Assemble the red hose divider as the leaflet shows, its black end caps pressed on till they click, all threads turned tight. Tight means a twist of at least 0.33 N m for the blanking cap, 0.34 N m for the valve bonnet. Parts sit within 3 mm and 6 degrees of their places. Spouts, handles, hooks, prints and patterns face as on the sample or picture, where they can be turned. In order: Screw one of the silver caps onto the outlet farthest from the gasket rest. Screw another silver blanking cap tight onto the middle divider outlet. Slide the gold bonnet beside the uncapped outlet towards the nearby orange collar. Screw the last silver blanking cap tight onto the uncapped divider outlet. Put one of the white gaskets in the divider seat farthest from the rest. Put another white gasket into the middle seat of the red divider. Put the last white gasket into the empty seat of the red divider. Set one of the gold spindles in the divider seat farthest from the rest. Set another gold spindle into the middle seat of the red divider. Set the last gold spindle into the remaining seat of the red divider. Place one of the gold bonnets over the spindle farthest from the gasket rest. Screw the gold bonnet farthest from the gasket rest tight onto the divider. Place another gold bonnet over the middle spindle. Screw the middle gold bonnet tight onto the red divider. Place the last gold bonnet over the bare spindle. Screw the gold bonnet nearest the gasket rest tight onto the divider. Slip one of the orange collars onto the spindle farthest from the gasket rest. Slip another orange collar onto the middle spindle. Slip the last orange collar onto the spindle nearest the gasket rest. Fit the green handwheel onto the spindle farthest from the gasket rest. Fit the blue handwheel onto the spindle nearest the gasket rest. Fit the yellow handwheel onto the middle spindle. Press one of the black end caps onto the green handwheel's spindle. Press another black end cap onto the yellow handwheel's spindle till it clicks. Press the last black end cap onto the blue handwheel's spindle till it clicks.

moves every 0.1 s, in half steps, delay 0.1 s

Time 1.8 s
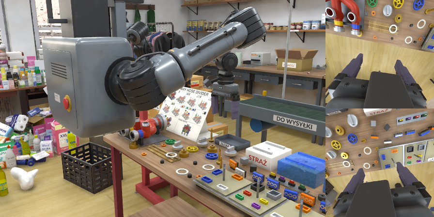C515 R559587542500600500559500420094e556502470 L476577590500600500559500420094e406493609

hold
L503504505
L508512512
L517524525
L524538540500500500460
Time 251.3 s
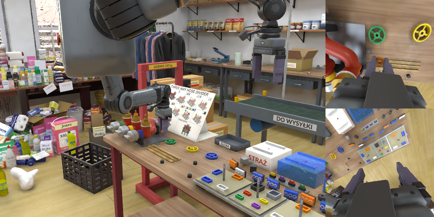C515 R582543492500600500534500406094e558457423 L497629628500600500550500413023e452572549

L441410525498518501500
L425426533498518501500
L423444533498514501500
L433460531500508500500
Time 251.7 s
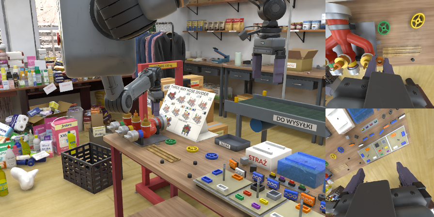C515 R582543492500600500534500406094e558457423 L485609633500600500537500407023e452571550

L453480523501504502500
L474496511
L488502504
L496502502
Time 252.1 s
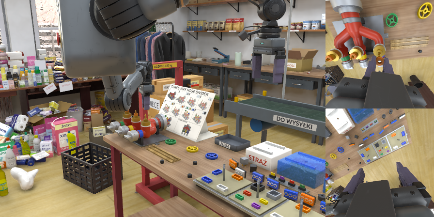C515 R581543492500600500534500406094e558457423 L474603638500600500533500406023e451571553

hold
hold
L500512500
L499524498498500501500
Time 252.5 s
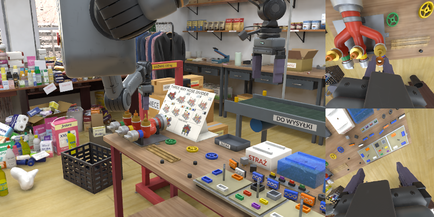C515 R581543492500600500534500406094e558457423 L473604638499600500533500406023e451571553

L499534498
L500538500501500502500
L500538500
L500536500
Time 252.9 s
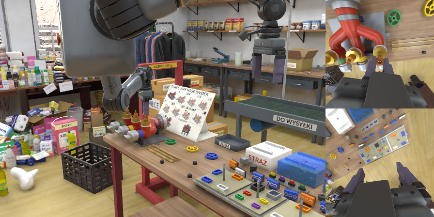C515 R581543492500600500534500406094e558457423 L473612638498600500533500406023e449571553

L502528499
L502520499
L500510500
hold
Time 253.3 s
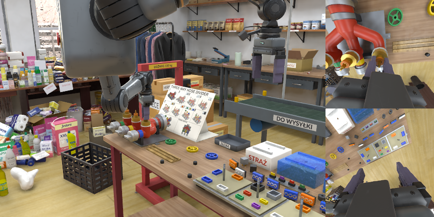C515 R581543492500600500534500406094e558457423 L473617638498600500533500406023e448571552

L500502500
hold
L500502500500500500511
hold
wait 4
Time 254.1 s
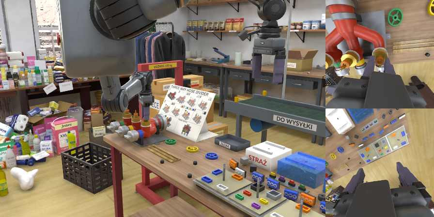C515 R581543492500600500534500406094e558457423 L473617638498600500533500406034e448572552

L500498500
L502488499
L507480501500502500540
L530494503500516500500
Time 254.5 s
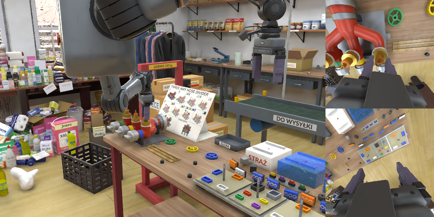C515 R581543492500600500534500406094e558457423 L474616638498600500533500406041e448572552

L557518503499534498500
L573548504499556498500
L580570505499572498500
L582580504499580498500
